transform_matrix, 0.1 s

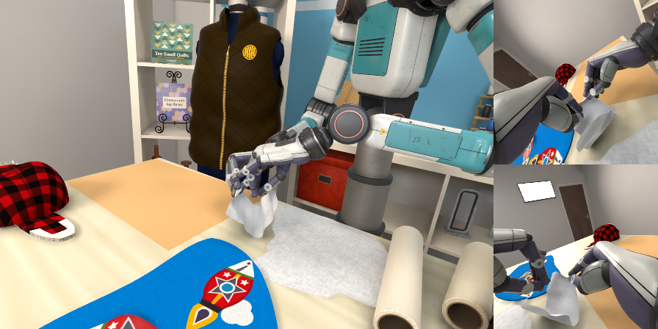R 396 129 854, 19 85 -48, 97 -7 25, 0, tips 14 47 121, 21 53 121, 3 49 124, -13 48 120, -28 50 106. L 361 178 873, 26 -9 -96, -91 31 -28, 0, tips 15 -43 121, 21 -54 121, 4 -50 122, -12 -52 120, -28 -101 99. Camera 481 741 1122, -15 -93 -32, -99 14 6
right matrix: -0.179 0.966 0.186 0.396 0.514 -0.069 0.855 0.129 0.839 0.248 -0.484 0.854; gripper: 0.000; thumb: 0.014 0.047 0.121; index: 0.021 0.053 0.121; middle: 0.003 0.049 0.124; ring: -0.013 0.048 0.120; little: -0.028 0.050 0.106
left matrix: -0.328 -0.907 0.264 0.361 -0.945 0.315 -0.091 0.178 -0.001 -0.279 -0.960 0.873; gripper: 0.000; thumb: 0.015 -0.043 0.121; index: 0.021 -0.054 0.121; middle: 0.004 -0.050 0.122; ring: -0.012 -0.052 0.120; little: -0.028 -0.101 0.099

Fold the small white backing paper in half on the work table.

right matrix: -0.179 0.966 0.186 0.396 0.514 -0.070 0.855 0.129 0.839 0.249 -0.484 0.854; thumb: 0.023 0.086 0.091; index: 0.019 0.029 0.109; middle: 0.006 0.034 0.115; little: -0.028 0.051 0.106
left thumb: 0.015 -0.045 0.120; index: 0.020 -0.053 0.121; middle: 0.004 -0.049 0.122; ring: -0.012 -0.053 0.120; little: -0.028 -0.102 0.099
